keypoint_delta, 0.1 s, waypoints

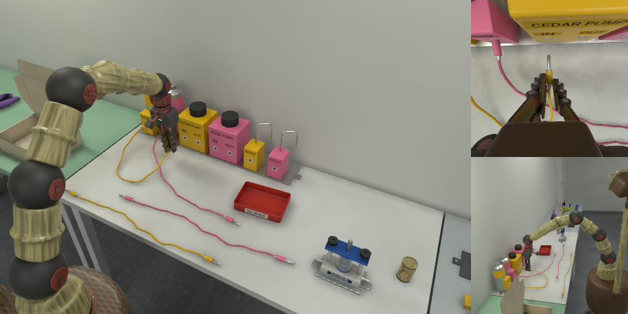R -251 885 1164, 4 100 8, 88 0 -47, 12. Base. Camera 954, 0 63 78, 100 0 0

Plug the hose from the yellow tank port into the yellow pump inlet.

R510500520510500494490500505 B500500500
